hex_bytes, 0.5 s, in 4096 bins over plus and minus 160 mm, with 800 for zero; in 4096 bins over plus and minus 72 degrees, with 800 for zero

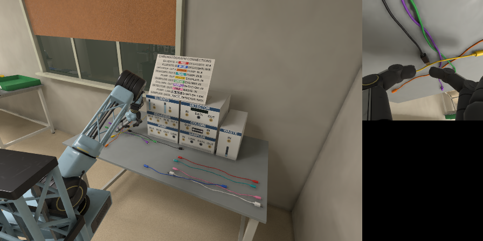R -382 723 1297, -28 92 26, -82 -9 -56, 25, tips 0 -25 158, 30 124 157, 0 23 160, -30 125 157. Base. Camera 774, 2 45 89, 100 -4 0

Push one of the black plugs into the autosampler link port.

8D37E4A077F78047F3D6E800800800800800800800800800800800800800800800
